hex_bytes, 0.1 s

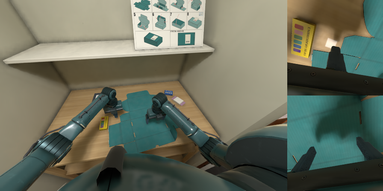R 77 554 354, -2 100 8, 96 0 28, 100. L -192 558 391, -1 100 -1, 96 1 29, 0. Base. Head -14 43. Camera 607, 0 68 73, 100 0 0

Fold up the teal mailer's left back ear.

7F97FA87480080080016680880A8758007FD7F3FFF800800800800800
